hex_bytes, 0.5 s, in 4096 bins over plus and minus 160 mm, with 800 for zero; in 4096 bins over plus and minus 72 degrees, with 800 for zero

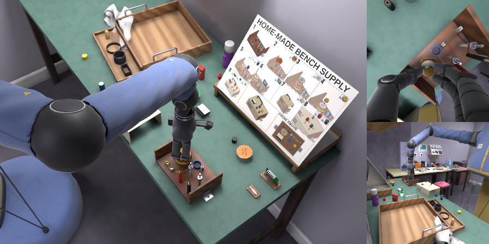R 1 1082 693, -1 100 0, -20 0 -98, 23, tips 0 -24 177, 15 22 178, -15 22 178. Base. Camera 1159, 0 80 59, 100 0 0

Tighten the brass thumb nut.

7E080C81E806801213D99800800800800800800800800800800800800
